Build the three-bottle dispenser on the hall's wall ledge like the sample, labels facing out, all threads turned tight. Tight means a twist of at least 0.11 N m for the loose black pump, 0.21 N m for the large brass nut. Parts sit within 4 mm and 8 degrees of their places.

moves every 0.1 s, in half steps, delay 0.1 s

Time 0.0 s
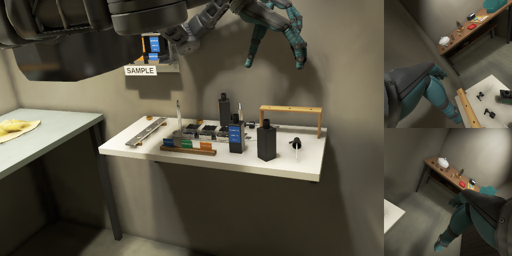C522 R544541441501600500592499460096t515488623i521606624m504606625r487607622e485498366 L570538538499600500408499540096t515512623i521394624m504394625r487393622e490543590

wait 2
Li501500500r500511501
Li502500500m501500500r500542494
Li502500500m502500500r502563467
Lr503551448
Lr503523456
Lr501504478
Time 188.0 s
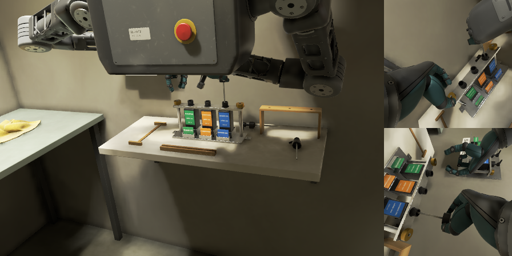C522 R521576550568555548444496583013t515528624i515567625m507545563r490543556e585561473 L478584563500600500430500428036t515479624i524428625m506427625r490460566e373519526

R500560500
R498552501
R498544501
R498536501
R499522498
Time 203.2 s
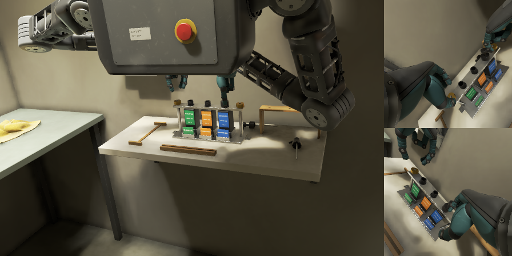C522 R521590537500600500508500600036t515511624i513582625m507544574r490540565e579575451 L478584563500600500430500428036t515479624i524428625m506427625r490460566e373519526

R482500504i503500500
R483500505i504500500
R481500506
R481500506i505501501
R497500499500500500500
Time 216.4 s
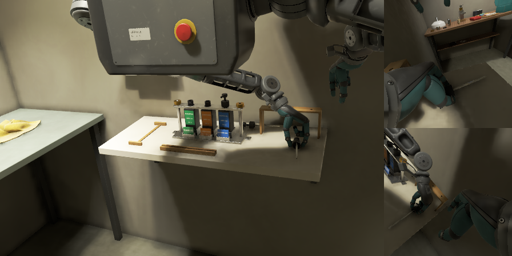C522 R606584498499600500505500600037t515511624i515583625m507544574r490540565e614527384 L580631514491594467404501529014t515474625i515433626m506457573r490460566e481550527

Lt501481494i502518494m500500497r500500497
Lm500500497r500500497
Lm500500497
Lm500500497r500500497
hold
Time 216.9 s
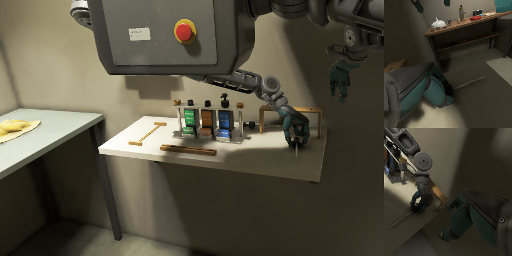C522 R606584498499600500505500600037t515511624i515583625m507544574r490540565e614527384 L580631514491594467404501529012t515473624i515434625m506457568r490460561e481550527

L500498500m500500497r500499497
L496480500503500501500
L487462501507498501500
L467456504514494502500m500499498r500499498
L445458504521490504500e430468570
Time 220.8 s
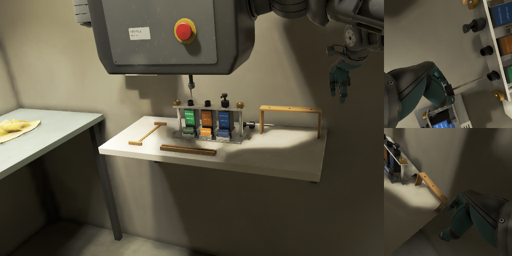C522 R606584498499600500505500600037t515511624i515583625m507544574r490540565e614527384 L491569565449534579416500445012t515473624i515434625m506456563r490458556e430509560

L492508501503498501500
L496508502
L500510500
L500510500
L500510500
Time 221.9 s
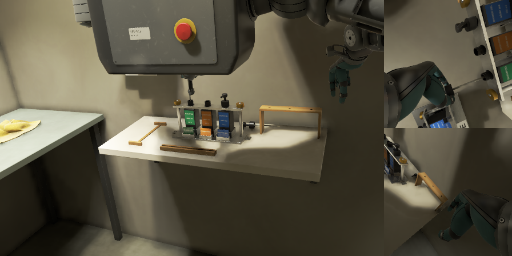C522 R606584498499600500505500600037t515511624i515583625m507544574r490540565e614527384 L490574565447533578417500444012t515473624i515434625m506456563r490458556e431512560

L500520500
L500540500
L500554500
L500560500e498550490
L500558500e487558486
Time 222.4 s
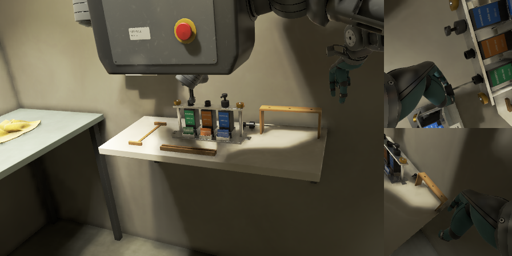C522 R606584498499600500505500600037t515511624i515583625m507544574r490540565e614527384 L490582565447532578417500444012t515473624i515434625m506456563r490458556e432517559

L497552499e482554484
L498544501e482546484
L498536501e483538486
L498522501e490522491
Le494508496
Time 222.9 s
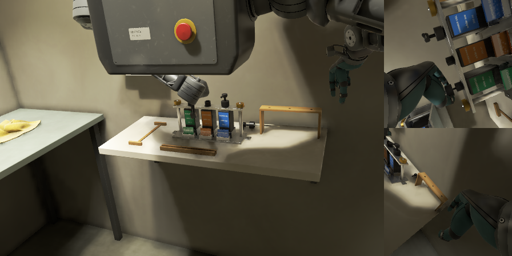C522 R606584498499600500505500600037t515511624i515583625m507544574r490540565e614527384 L489595565447533578417500444012t515473624i515434625m506456563r490458556e429530555

hold
hold
hold
L500504500
L500508500e493512494
L502510499e488518492
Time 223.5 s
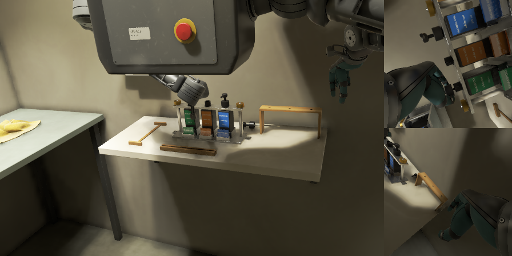C522 R606584498499600500505500600037t515511624i515583625m507544574r490540565e614527384 L489595565447533578417500444012t515473624i515434625m506456563r490458556e428532554

L500508500e488516492
L498508501e490514491
L499508503e490514491
L500510500e490516491
L500508500e492514492
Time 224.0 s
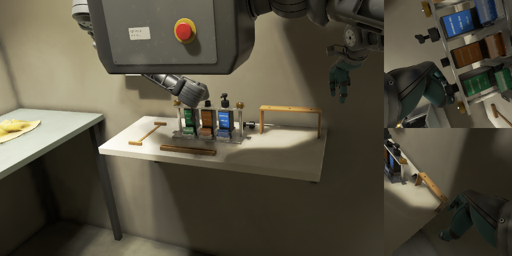C522 R606584498499600500505500600037t515511624i515583625m507544574r490540565e614527384 L490597565447533578417500444012t515473624i515434625m506456563r490458556e425536552

L500506500e494508496
hold
hold
L500500500
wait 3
Lt503482495i503518494r500499500
hold
Lt502489497i502511497
Lt500498500i500502500r500501500
Lt500502500i500498500
Lt500504500i500496500
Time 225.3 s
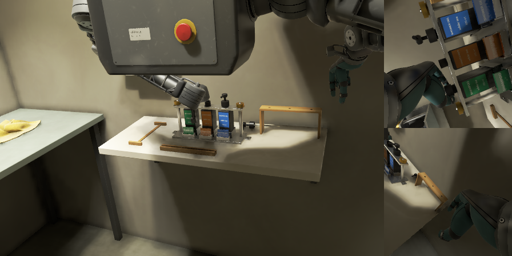C522 R606584498499600500505500600037t515511624i515583625m507544574r490540565e614527384 L490599565447533578417500444014t514474624i515433625m506456563r490458556e424538551

Lt500506500i500493500m500500502r500501502
Lt500507500m500501506r500501505
Lt500504500i500496500m500502507r500501505
Lm500501507r500501506
Lm500500505r500501505
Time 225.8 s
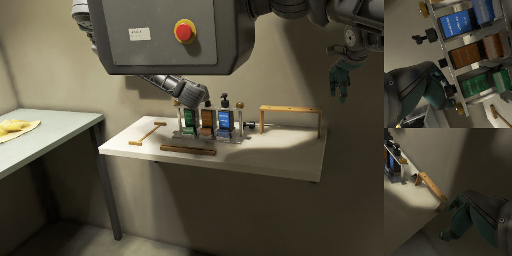C522 R606584498499600500505500600037t515511624i515583625m507544574r490540565e614527384 L490599565447533578417500444024t514481624i515426625m506457568r490459560e424538551

Lt501500500r500500504
Lm500499502
Lr500500501
Lr500500501
L502498495
L506492489
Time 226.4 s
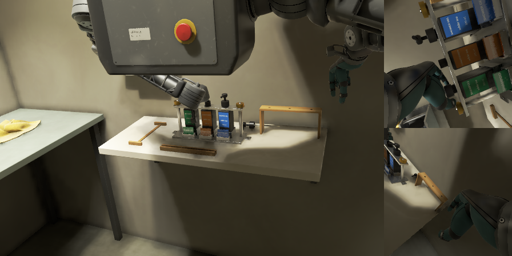C522 R606584498499600500505500600037t515511624i515583625m507544574r490540565e614527384 L490599565447533578417500444025t515481624i515425625m506456574r490460566e424538551

L512486482
L515482478
L515484480
L512486484
L508490488
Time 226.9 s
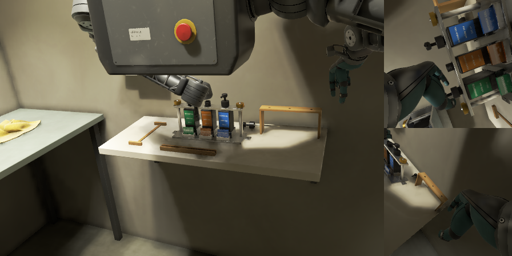C522 R606584498499600500505500600037t515511624i515583625m507544574r490540565e614527384 L493595560447533578417500444025t515481624i515425625m506456574r490460566e427539551

hold
hold
hold
R500496500 L500498500
R500486500e500484500 L500486500e501484502
R500470500e500468500 L500468500e501466502
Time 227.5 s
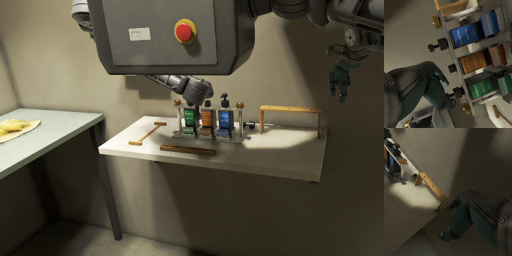C522 R606583498499600500505500600037t515511624i515583625m507544574r490540565e614527384 L494594559447533578417500444025t515481624i515425625m506456574r490460566e428539551

R500460500e500458500 L500460500e500458500
R500464500e500462500 L500466500e500462500
R500478500e500474500 L500478500e500474500
hold
hold
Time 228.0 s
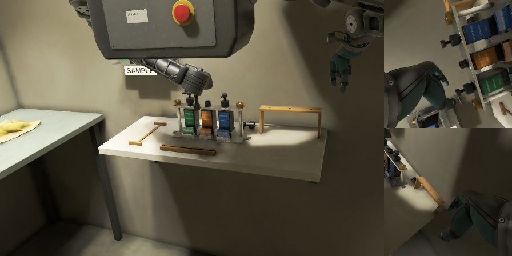C522 R606575498499600500505500600037t515511624i515583625m507544574r490540565e614518384 L494586559447533578417500444025t515481624i515425625m506456574r490460566e428530551

R500498500
hold
hold
L497498499494498496500t500508500i500492500
L495496498487498490500
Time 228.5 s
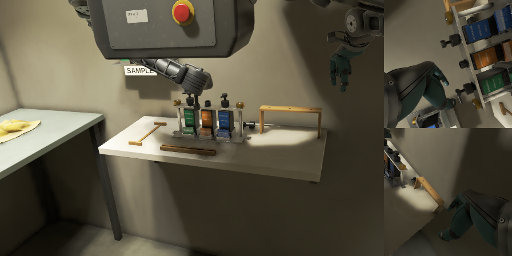C522 R606575498499600500505500600037t515511624i515583625m507544574r490540565e614518384 L494585559447533578417500444025t515481624i515425625m506456574r490460566e428530551

L490496498482496484500
L488496497479496481500
L486496498475496478500
L486494498472496477500
L486494498472494477500
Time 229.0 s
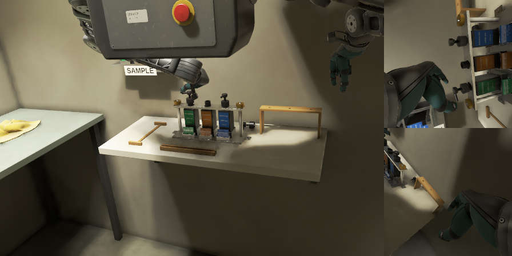C522 R606575498499600500505500600037t515511624i515583625m507544574r490540565e614518384 L491585558452556567419502441036t515488624i515418625m506456574r490460566e419528550

L486494498472494477500
L484496498472494477500e446474491
L484496498474496476500e445470489
L485494500474496476500
L484496498472494477500
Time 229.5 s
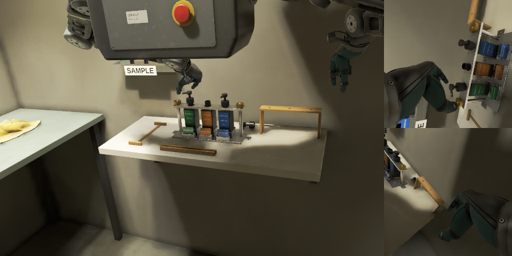C522 R606575498499600500505500600037t515511624i515583625m507544574r490540565e613519384 L487585556464580548423503436037t515489624i515418625m506456574r490460566e404522547

L485498500472494477500
L488498503472496477500
L489498505472496477500
L487496506472494477500
L484498503472494477500
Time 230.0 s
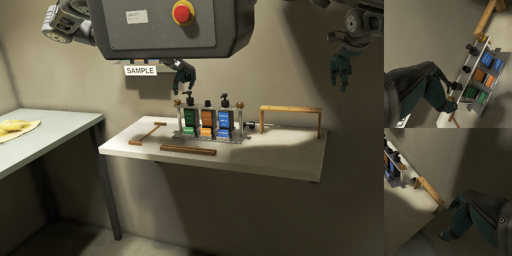C522 R606575498499600500505500600037t515511624i515583625m507544574r490540565e613519384 L484585556481595523427502432037t515489624i515418625m506456574r490460566e389515541

L482500499474494476500
L482504493475496478500
L483510490479496481500
L488522492486498489500
L495532498
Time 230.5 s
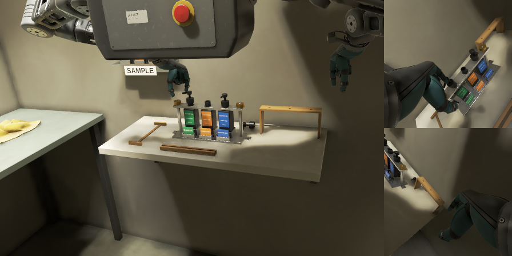C522 R606575498499600500505500600037t515511624i515583625m507544574r490540565e613519384 L481586554498600502430500428037t515489624i515418625m506456574r490460566e377508532

L492524506
L486508513
L484500518
L489498520
L494500522
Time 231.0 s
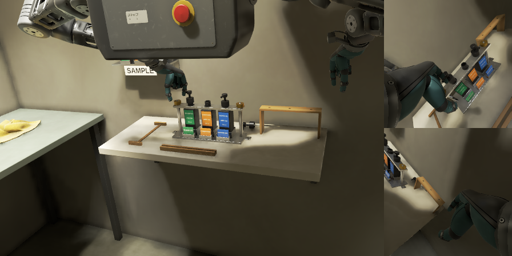C522 R606575498499600500505500600037t515511624i515583625m507544574r490540565e614519384 L478590556500600500430500428036t515489624i515418625m506456574r490460566e376508531

L498498521
L501490506
L500480496
L503474501
L506472515499500498500
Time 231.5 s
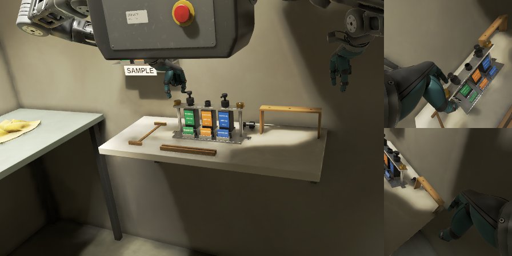C522 R606575498499600500505500600037t515511624i515583625m507544574r490540565e614519384 L477587558500600500431500428037t515489624i515418625m506456574r490460566e375507530

L518482527
L527498532e525506526
L528518523e528508529
L515532509e521512519
L492530497e502508499
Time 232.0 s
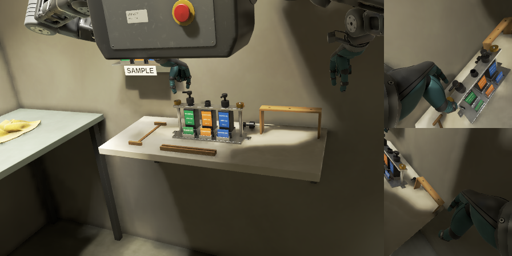C522 R606575498499600500505500600037t515511624i515583625m507544574r490540565e614518384 L483587565500600499430500428037t515489624i515418625m506456574r490460566e379507534

L475518487
L471508480
L480504474
L491500469
L499500468
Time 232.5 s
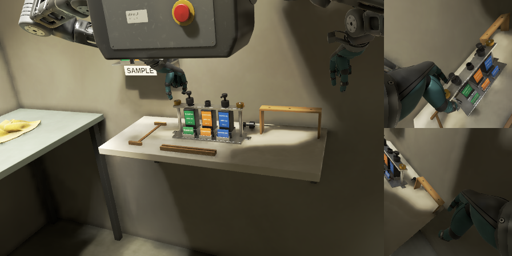C522 R606575498499600500505500600037t515511624i515583625m507544574r490540565e614518384 L478590560501600500431500428037t515489624i515416625m506456574r490460566e376507532

L510500469
L518500472
L520500480
L514500492
L508500499
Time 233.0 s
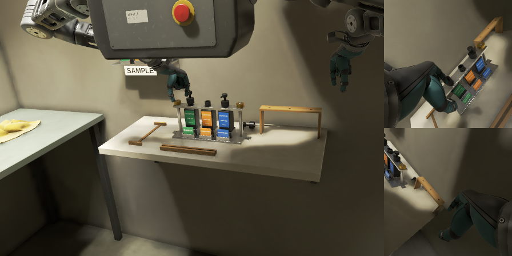C522 R606575498499600500505500600037t515511624i515583625m507544574r490540565e614518384 L481590553501600499431500428037t515489624i515417625m506456574r490460566e377509532

hold
L500500500
hold
L500500500
L506500499
L513500499
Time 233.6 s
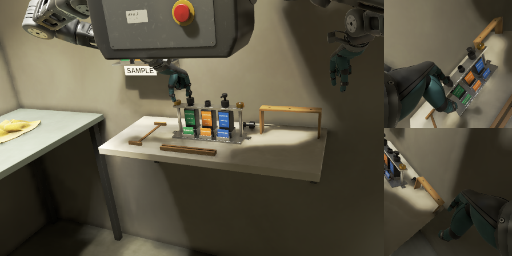C522 R606575498499600500505500600037t515511624i515583625m507544574r490540565e614518384 L482590553500600499431500428037t515489624i515417625m506456574r490460566e378509533

L515500500
L513498501
L503490501
L494478501
L499472503
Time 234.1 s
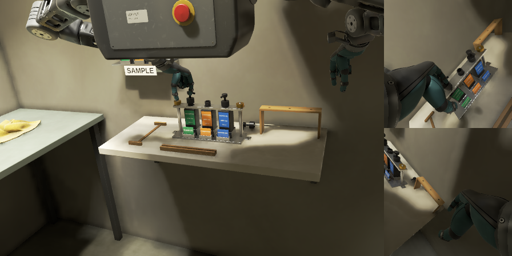C522 R606575498499600500505500600037t515511624i515583625m507544574r490540565e614518384 L484589553500600499431500428037t515489624i515417625m506456574r490460566e380510534

L515472509
L527482521
L529496531
L519518529
L506534515
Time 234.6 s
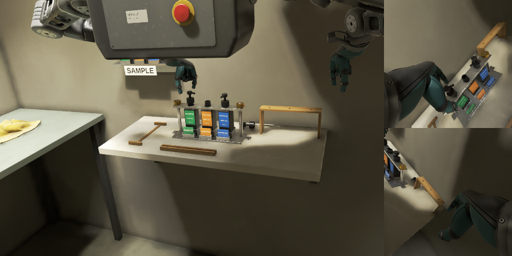C522 R606575498499600500505500600037t515511624i515583625m507544574r490540565e614518384 L489585558500600499430500428037t515489624i515417625m506456574r490460566e382510537

L495532489
L489520470
L477508467
L467502475
L462502493
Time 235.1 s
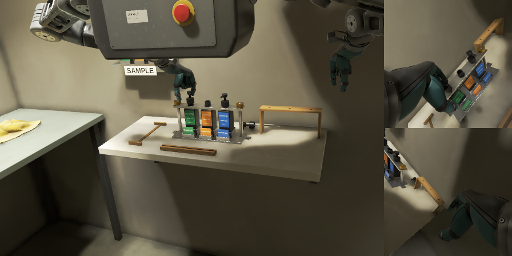C522 R606575498499600500505500600037t515511624i515583625m507544574r490540565e614518384 L486590554501600499431500428037t515489624i515417625m506456574r490460566e382512536

L460502509
L467500523
L476500535501498502500
L492500541
L507500541e514496516
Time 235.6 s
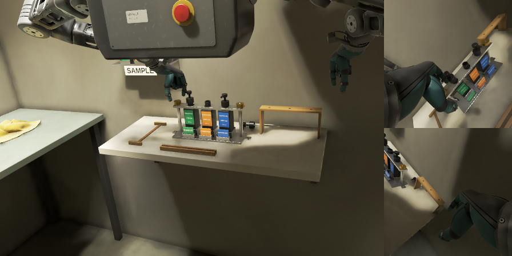C522 R606575498499600500505500600037t515511624i515583625m507544574r490540565e614518384 L477591558500600500431500428036t515489624i515418625m506456574r490460566e376508530

L523500533
L535500524
L541500508
L541500493i500498500
L533502477
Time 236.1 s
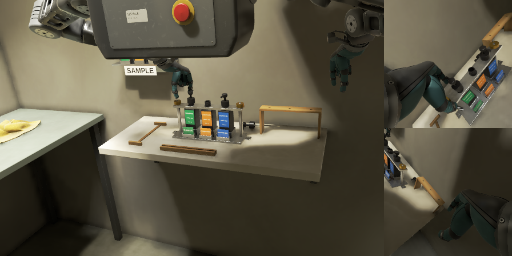C522 R606575498499600500505500600037t515511624i515583625m507544574r490540565e614518384 L485591564500600500431500428036t515489624i515419625m506456574r490460566e382510536

L524502465i500498500
L508500459
L495500459
L478502466i501501500
L465502476i501503500
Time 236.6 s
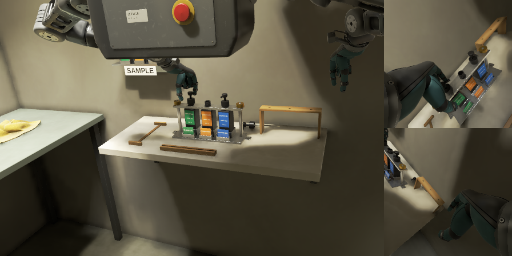C522 R606575498499600500505500600037t515511624i515583625m507544574r490540565e614518384 L488591555500600500431500428038t515489624i514415625m506456574r490460566e384513537

L458502490
L459502505i500504500
L465500524i500505500
L474500535
L491500543i499502500
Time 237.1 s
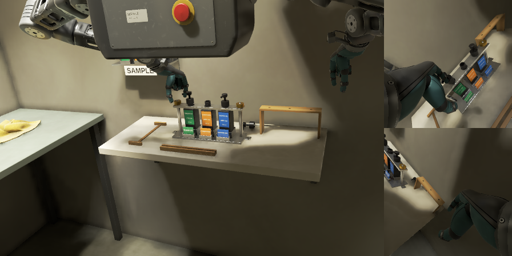C522 R606575498499600500505500600037t515511624i515583625m507544574r490540565e614518384 L478591556500600500431500428036t515489624i516419625m506456574r490460566e377509531

L506500543
L523500533i499499500
L534500522i499497500e528508529
L541500508
L541500495i500496500
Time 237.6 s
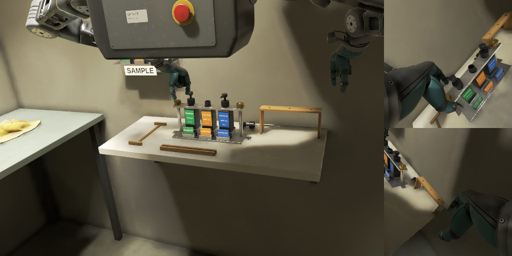C522 R606575498499600500505500600037t515511624i515583625m507544574r490540565e614518384 L482592565500600500431500428035t515489624i515421625m506456574r490460566e380509535

L534502478i500496500
L525502467
L508500459
L495500459i501500500
L484502468
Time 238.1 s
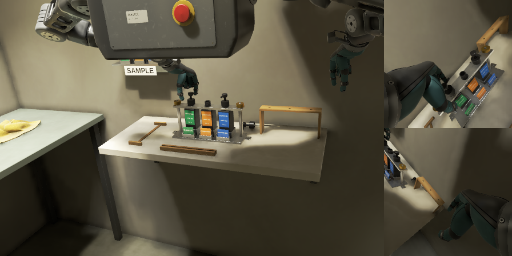C522 R606575498499600500505500600037t515511624i515583625m507544574r490540565e614519384 L488592557500600500431500427038t515489624i514415625m506456574r490460566e385513538

L481502478i501503500
L486500489i501504500
Li501505500
hold
Li500505500
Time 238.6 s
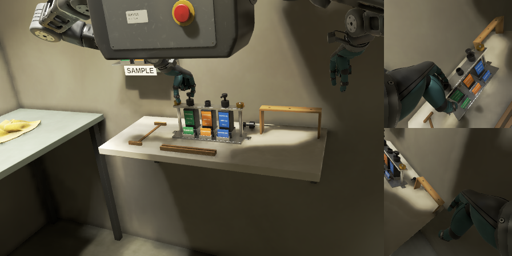C522 R606575498499600500505500600037t515511624i515583625m507544574r490540565e614519384 L486592553500600500431500428038t515489624i515416625m506456574r490460566e382512536

hold
hold
Li500504500
L499500498
L494500496
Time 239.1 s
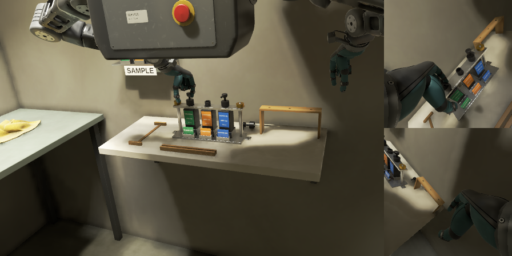C522 R606575498499600500505500600037t515511624i515583625m507544574r490540565e614519384 L486592553500600500431500428037t515489624i515418625m506456574r490460566e382512536

L491500495
L489500496
L490500498
L488500499
L487500499500500500500
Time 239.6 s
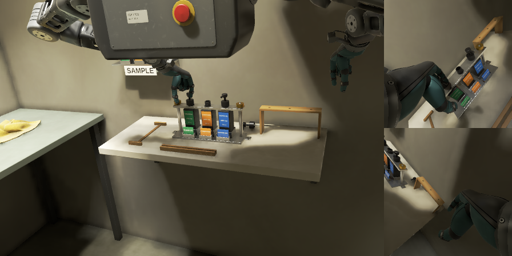C522 R606575498499600500505500600037t515511624i515583625m507544574r490540565e614519384 L484592553500600500431500428038t515489624i516416625m506456574r490460566e381512535

L486500502i499506500
L484500503i498508500
L485500505i498509500
L483502505i498510500
L482502508i498512499
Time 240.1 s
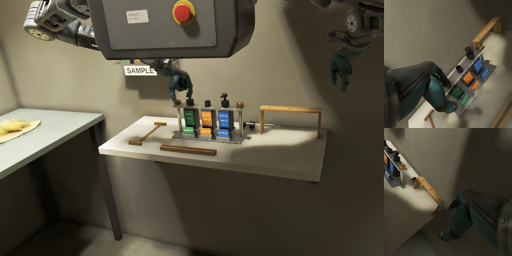C522 R606575498499600500505500600037t515511624i515583625m507544574r490540565e614519384 L482592552501600499430500429039t515489624i517413626m506456574r490460566e379510533

L480500509i497513499
L479500511
L499500498501498502500i497513499
Li497514499
Li497514499
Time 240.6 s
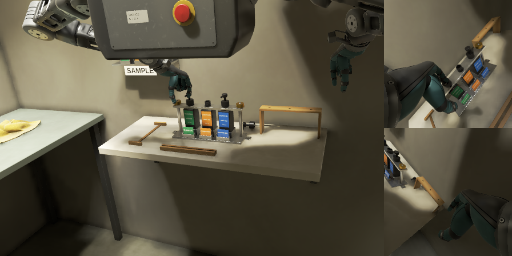C522 R606575498499600500505500600037t515511624i515583625m507544574r490540565e614519384 L482592552500600499429500429036t515489624i515418625m506456574r490460566e378510532

hold
hold
Li499509499
L496492502501496502500i499508499
L505474502
L525470511502506499500i500507499
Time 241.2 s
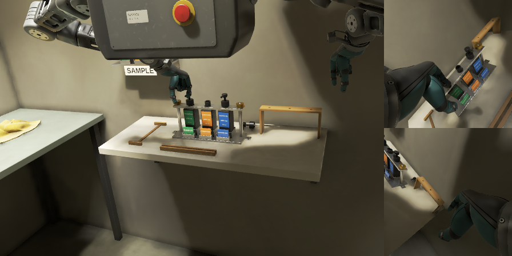C522 R606575498499600500505500600037t515511624i515583625m507544574r490540565e614519384 L482592552500600499430500429036t515489624i514420625m506456574r490460566e379511533

L546482526501520497500i500501500
L562500536501530497500i501493501
L564512542501536497500i501492501
L562518541501538497500
L563520538500538496500e555500541
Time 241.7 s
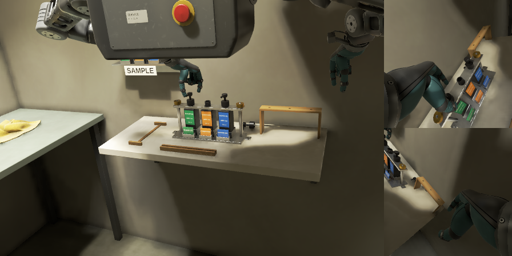C522 R606575498499600500505500600037t515511624i515583625m507544574r490540565e614519384 L494589559501600500417501444035t515489624i515420625m506456574r490460566e386512540

L565520535500536496500
L566520532501536497500
L567520523501538497500
L569520518503538497500
L568520511503538497500
